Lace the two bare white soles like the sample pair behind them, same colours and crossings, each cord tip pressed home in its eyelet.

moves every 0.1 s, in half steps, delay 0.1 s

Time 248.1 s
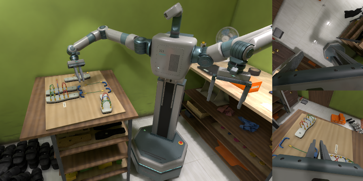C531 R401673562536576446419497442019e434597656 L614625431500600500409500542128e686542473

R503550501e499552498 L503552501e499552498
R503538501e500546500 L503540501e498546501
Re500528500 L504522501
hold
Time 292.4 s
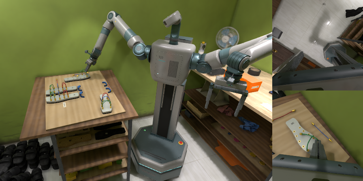C531 R382695661449584519536500593002e457565664 L614635430500600500409500542128e686551473

R501520502503500495500
R500524500505500490500
R500532500
R500540500
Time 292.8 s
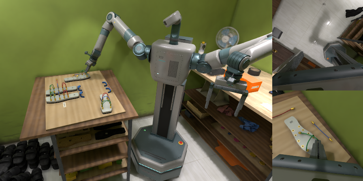C531 R382697662452585521536497593002e453566661 L614635430500600500409500542128e686551473

R500538500501500496500
hold
R500520500
R500510500
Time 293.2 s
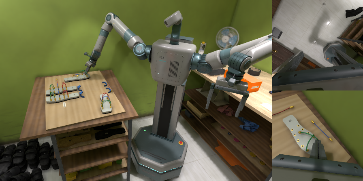C531 R382698661451584523536496593002e452568661 L615635430500600500409500542128e686551473

R500506500
hold
hold
hold
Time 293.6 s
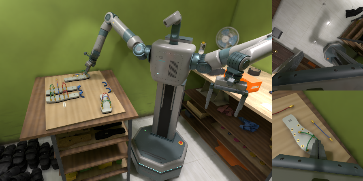C531 R382698661453586522536495593002e452566660 L614635430500600500409500542128e686551473

R501508502497500499516
hold
hold
hold
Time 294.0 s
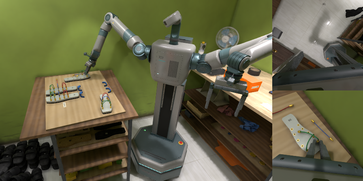C531 R382700661454586521536496593018e451567660 L614635430500600500409500542128e686551473

R510484497
R518466492
R526452489497504503500
R526452489488512508500
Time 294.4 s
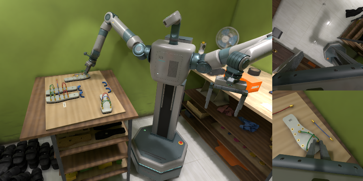C531 R383697660454586521536496593018e454563660 L614634430500600500409500542128e686551473

R524458488480522511500
R518464492475526512500
R514468491471530514500
R512472492469530514500
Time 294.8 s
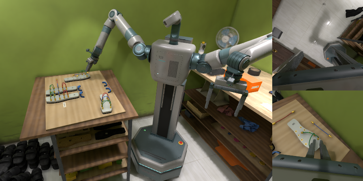C531 R387689659451585517547509588018e464561666 L614635430500600500409500542128e686551473

R509474489469530514500e555510541
R504476486471530514500e548514537
R498480482470530512500e541522535
R491486478468530512500e536532534
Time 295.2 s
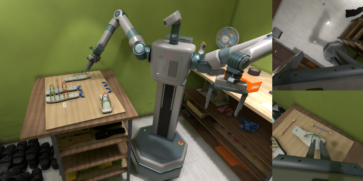C531 R388685656446584512561529574018e473563673 L614634430500600500409500542128e686550472

R486490477468530510500e532540534
R484494478468528510500e530544534
R482494478468528510500
R482496478468528510500
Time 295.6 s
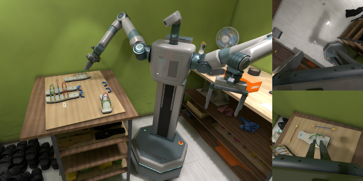C531 R386683652442582505570546555018e478571679 L614635430500600500409500542128e686551473

R484496476467528509500
R484498476467528509500
R484500476471524507500
R484502476475520506500
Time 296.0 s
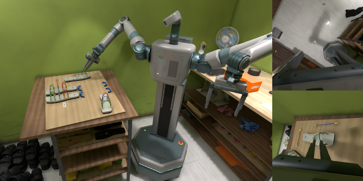C531 R382683648438579500575558532018e482581684 L614635430500600500409500542128e686551473

R487502479482514504500
hold
R498500494
hold
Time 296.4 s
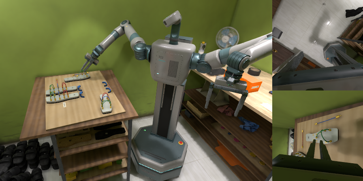C531 R380684645437577497576562520018e483585686 L614635430500600500409500542128e686551473

hold
hold
hold
R500498500
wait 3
R477518501501506497500
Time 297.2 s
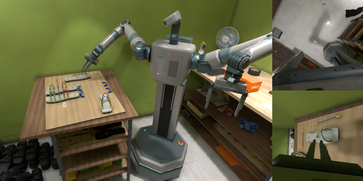C531 R380684644437577497576562520018e482586686 L614635430500600500409500542128e686551473

R454538500500508494500
R441556500501510491500
R444560501502508493500
R458550501
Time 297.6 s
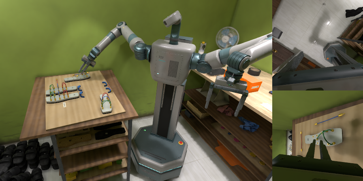C531 R371692644440580500579559516018e471590682 L614635430500600500409500542128e686551473

R472534503
R489518504
R496506501
hold
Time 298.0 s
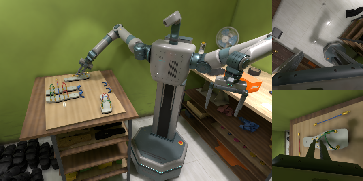C531 R367697644440580501579559516018e467594681 L614635430500600500409500542128e686551473

hold
R503498501500500500482
hold
hold
